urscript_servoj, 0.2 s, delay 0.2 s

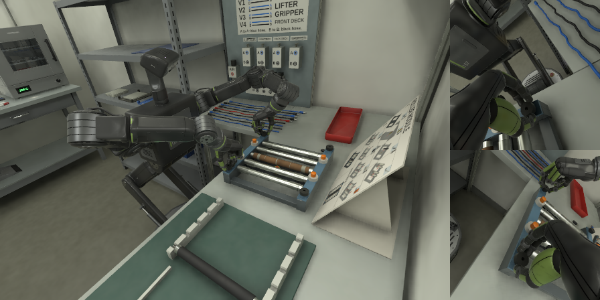R joints 135 37 -128 105 -29 49 129, 414 -80 72, 0 -1 -100, 2 100 -1, 19, tips 15 27 124, 23 61 125, 6 61 125, -10 40 64, -21 39 58. L joints 113 33 -106 80 139 -114 -125, 416 196 72, -1 0 -100, 100 8 -1, 18, tips 15 -29 124, 24 -61 125, 6 -63 125, -10 -40 63, -21 -39 57. Torso joints 256. Base. Camera 835 -605 552, -54 66 -52, 81 57 -11
servoj([2.3569, 0.6433, -2.2417, 1.8318, -0.5064, 0.8520, 2.2475]) # right
rq_move(205) # right
set_thumb([0.015, 0.027, 0.124]) # right
set_index([0.023, 0.061, 0.125]) # right
set_middle([0.006, 0.061, 0.125]) # right
set_ring([-0.010, 0.040, 0.064]) # right
set_little([-0.021, 0.039, 0.058]) # right
servoj([1.9730, 0.5840, -1.8485, 1.3917, 2.4240, -1.9984, -2.1791]) # left
rq_move(208) # left
set_thumb([0.015, -0.029, 0.124]) # left
set_index([0.024, -0.061, 0.125]) # left
set_middle([0.006, -0.063, 0.125]) # left
set_ring([-0.010, -0.040, 0.063]) # left
set_little([-0.021, -0.039, 0.057]) # left
set_torso([0.256])
set_base([0.000, 0.000, 0.0000])

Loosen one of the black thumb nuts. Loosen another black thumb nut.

servoj([2.0943, 0.4952, -1.9947, 1.4891, -0.4583, 1.4339, 1.5867]) # right
rq_move(244) # right
set_thumb([0.016, 0.045, 0.118]) # right
set_index([0.022, 0.051, 0.122]) # right
set_middle([0.006, 0.053, 0.122]) # right
set_ring([-0.010, 0.040, 0.060]) # right
set_little([-0.020, 0.040, 0.055]) # right
servoj([2.0205, 0.7449, -1.8924, 1.4750, 2.5302, -1.7131, -1.7185]) # left
rq_move(247) # left
set_thumb([0.017, -0.051, 0.117]) # left
set_index([0.022, -0.052, 0.122]) # left
set_middle([0.006, -0.052, 0.120]) # left
set_ring([-0.010, -0.040, 0.059]) # left
set_little([-0.021, -0.039, 0.054]) # left
set_torso([0.255])
set_base([0.000, 0.000, 0.0003])
